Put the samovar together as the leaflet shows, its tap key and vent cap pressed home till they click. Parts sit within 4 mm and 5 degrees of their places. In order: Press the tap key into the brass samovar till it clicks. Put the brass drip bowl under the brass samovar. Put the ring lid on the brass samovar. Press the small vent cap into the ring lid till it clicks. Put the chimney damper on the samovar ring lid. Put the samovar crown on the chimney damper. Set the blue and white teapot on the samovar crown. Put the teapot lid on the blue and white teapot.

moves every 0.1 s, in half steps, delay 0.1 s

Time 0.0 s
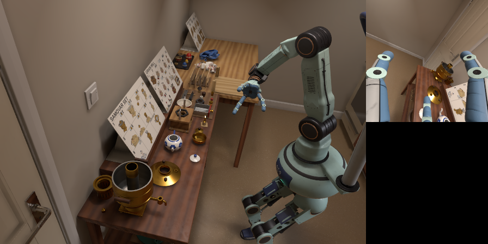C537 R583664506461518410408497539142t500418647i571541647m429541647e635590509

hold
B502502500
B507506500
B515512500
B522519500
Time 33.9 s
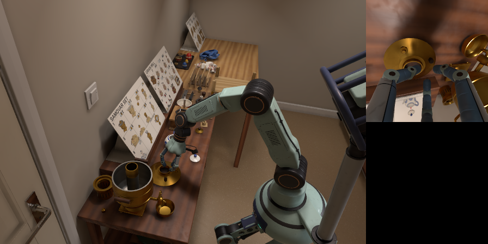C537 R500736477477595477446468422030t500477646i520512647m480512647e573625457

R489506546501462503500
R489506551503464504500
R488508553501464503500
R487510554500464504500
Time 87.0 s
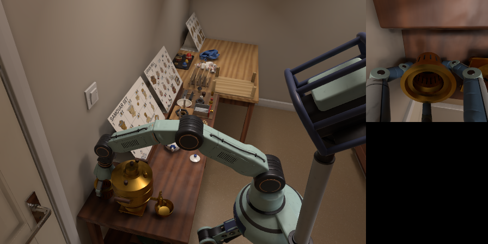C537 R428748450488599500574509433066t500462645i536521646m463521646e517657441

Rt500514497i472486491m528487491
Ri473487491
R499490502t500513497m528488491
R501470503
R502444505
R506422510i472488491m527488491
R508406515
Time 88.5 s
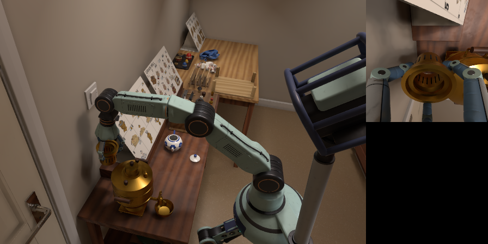C537 R435695461490599497574506433066t500463645i537522646m463522646e526643446

R537406494498500495500t500509498i474491492m526491492
R544408476
R547418457497500496500
R546426438497500496500t500508499i474492493
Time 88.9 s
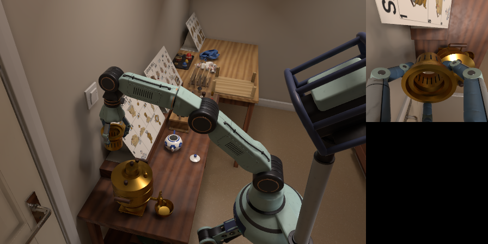C537 R446673457493600496574503433066t500462645i537522646m463523646e532637445

R543436427497500496500
R546456425497500496500
R561482431497498496500
R562516447
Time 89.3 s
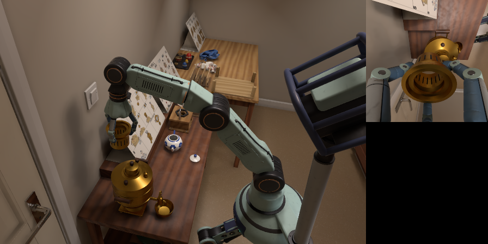C537 R454664443495600495574501433067t500462645i537522647m463523646e543626437

R543548470t500507499i473492492m526492493
R521564486
R507564495
R503554499
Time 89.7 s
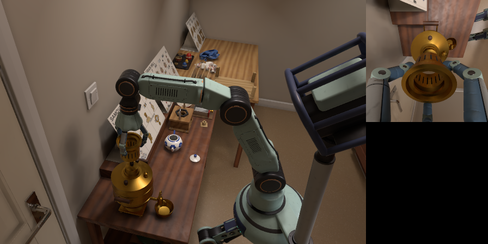C537 R463676437495600494575500433067t500462646i537522647m463523646e552620435

R502542501
R500528500
R500514500
Rt500506499i473493492
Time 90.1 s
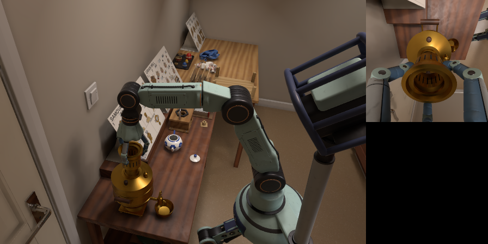C537 R463683437495600494575499433067t500462646i537522647m463523646e552620435

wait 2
Rm526492492
hold
Ri473494492
Rt500505499i472493491
R500506500
R499516502501500498500m527492492
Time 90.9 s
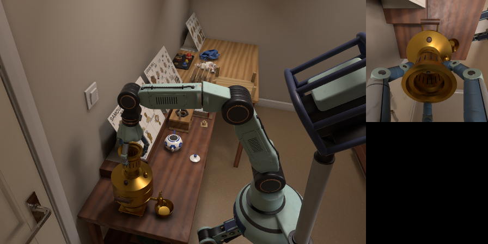C537 R463683437495600494575500433067t500462646i536523646m463523646e552620435

R497526501
R498532499
R500530500
R500524500
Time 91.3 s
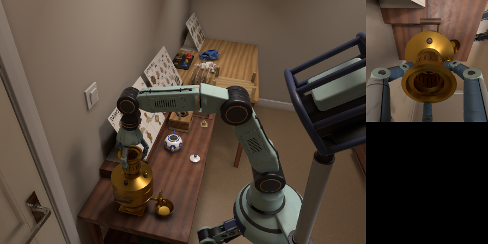C537 R463689437496600495575499433067t500462646i536523646m463523646e551621435

R500520500
R500518500
R500514500
hold
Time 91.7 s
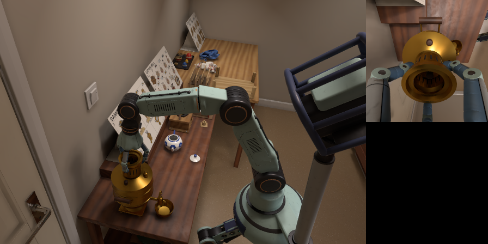C537 R463694437496600494575499433067t500462646i536523646m463523646e551621435

hold
Rm528493492
hold
R500500500t500503500i486496497m514496497
Rt500499500i499500500m500499500
Rt500498500i502501500m498501500
Rt500496500i503502500m497502500
Rt500488500i508505500m492505500
Rt500479501i516509500m484509500
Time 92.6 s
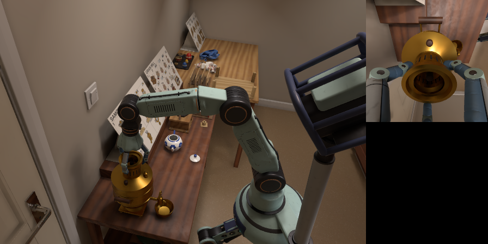C537 R463694437496600495575499433078t500456646i541525647m459526647e551621435

R500498500t500483501i512506500m488506500
Rm494502500
Ri502500500
hold
hold
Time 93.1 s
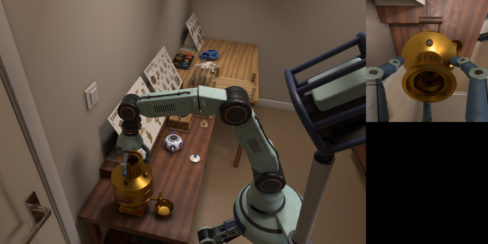C537 R463694437496600494575499433106t500439647i553531647m447531647e551621435

hold
R500480500
R502458501
R505442507502502501500
R511438522503504499500t500499500m499500500
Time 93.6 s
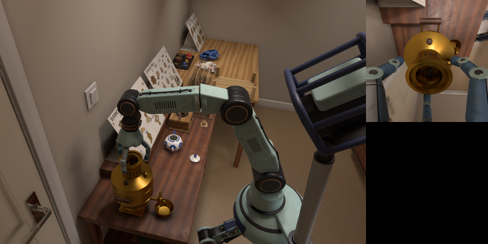C537 R463684438496600495574500433106t500439647i553531647m447531647e552620435

R524444549505506498500
R536460573508506497500t500499500i501500500
R545478587508508497500
R547496592511510497500t500499500m499501500
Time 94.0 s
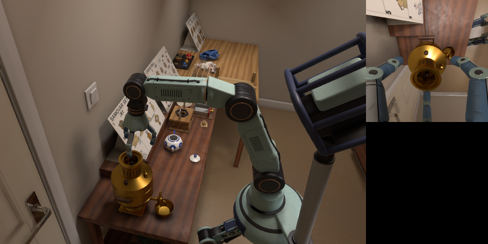C537 R470677451497600500571502429107t500438647i554531647m447531647e557617437

R546510594513510498500
R544516593513510498500t500499500i501501500m499501500
R543524590514512496500
R543532590514512496500t500499500m499501500
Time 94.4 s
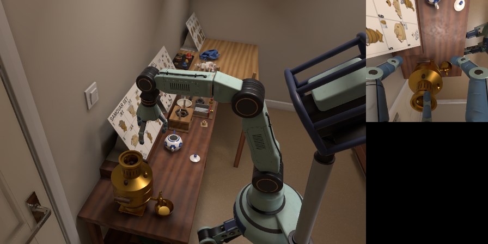C537 R481681474499600509564508424109t500437647i554531647m446531647e562615439

R542538588515512497500
R540542587515512497500t500499500i501501500
R538548583513512498500m499500500
R536556582513512498500t500499500
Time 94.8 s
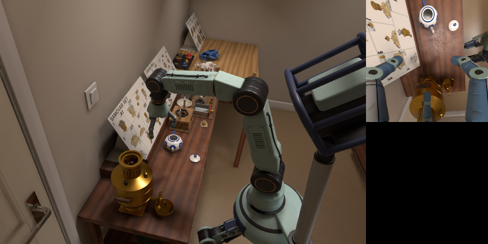C537 R489689491502598517558513420111t500437647i555532647m445532647e564615442

R535560579514510496500
R533564576513510498500t500499500i501500500m499501500
R532570573513510498500
R528574567513510498500t500499500m499501500
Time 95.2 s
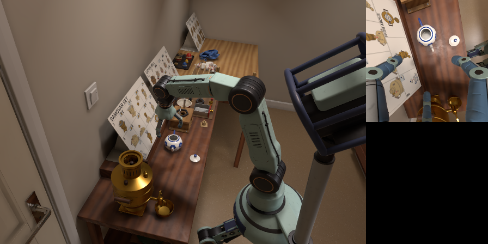C537 R497705510506596526551519416113t500436647i556532647m444532647e561616446

R524578562512508499500i501501500
R520580556510506498500
R517576545507506499500
R511566535504504500500t500499500m499500500
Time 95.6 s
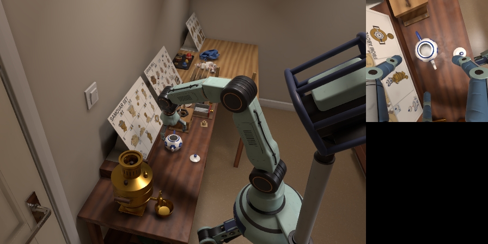C537 R501721521509595531547524415114t500435647i556533647m444533647e555620452

R507558529
R508554524
R507548522
R505536516
